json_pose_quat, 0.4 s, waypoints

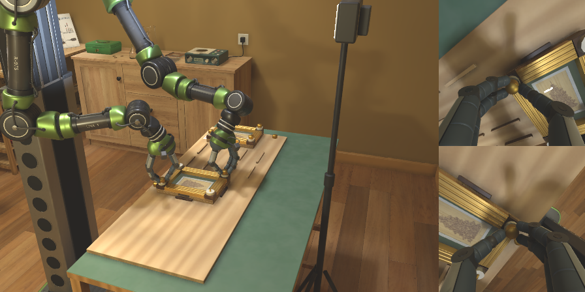R 373 -97 888, -5 -3 -100, -83 -55 6, 15, tips 0 -18 145, 12 15 147, -12 13 146. L 562 5 886, 4 4 -100, -70 -72 -6, 12, tips 0 18 144, 12 -11 146, -12 -12 146. Camera 888 -1212 1572, -25 87 -43, 96 27 -1
{"right": {"position": [0.373, -0.097, 0.888], "rotation": [0.028, 0.879, -0.475, -0.016], "gripper": 0.015, "thumb": [0.000, -0.018, 0.145], "index": [0.012, 0.015, 0.147], "middle": [-0.012, 0.013, 0.146]}, "left": {"position": [0.562, 0.005, 0.886], "rotation": [0.027, -0.926, 0.376, -0.010], "gripper": 0.012, "thumb": [0.000, 0.018, 0.144], "index": [0.012, -0.011, 0.146], "middle": [-0.012, -0.012, 0.146]}}

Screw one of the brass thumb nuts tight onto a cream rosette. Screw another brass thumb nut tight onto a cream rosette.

{"right": {"position": [0.371, -0.097, 0.887], "rotation": [0.033, 0.999, -0.042, -0.003], "gripper": 0.018, "thumb": [0.000, -0.019, 0.145], "index": [0.012, 0.016, 0.146], "middle": [-0.012, 0.015, 0.146]}, "left": {"position": [0.561, 0.005, 0.887], "rotation": [0.028, -0.927, 0.375, -0.009], "gripper": 0.000, "thumb": [0.000, 0.009, 0.141], "index": [0.012, -0.003, 0.143], "middle": [-0.012, -0.003, 0.143]}}
